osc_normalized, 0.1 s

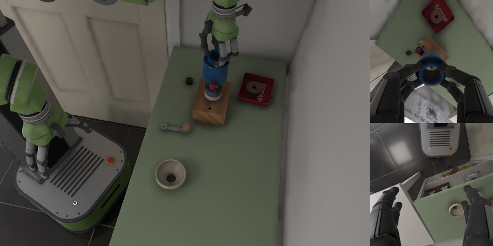R 374 -108 236, 0 0 -100, 0 100 0, 126, tips 18 -74 147, 18 74 147, -18 74 147, -18 -74 147. L 551 344 258, -2 -1 -100, 89 -46 -1, 31, tips 20 23 145, 18 -24 146, -18 -25 146, -18 25 146. Base. Camera 824 -256 918, -29 45 -84, 85 53 0

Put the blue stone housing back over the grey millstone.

[0.000, 0.000, 0.000, 0.000, 0.000, 0.000, -1.00, 0.000, 0.000, 0.000, 0.000, 0.000, 0.000, 0.000, 0.000, 0.000, 0.000, 0.000, 0.000, 0.001, -0.001, -0.096, 0.000, 0.000, 0.000, 0.74, 0.000, 0.000, 0.000, 0.000, 0.000, 0.000, 0.000, 0.000, 0.000, 0.000, 0.000, 0.000, 0.000, 0.000, 0.000]
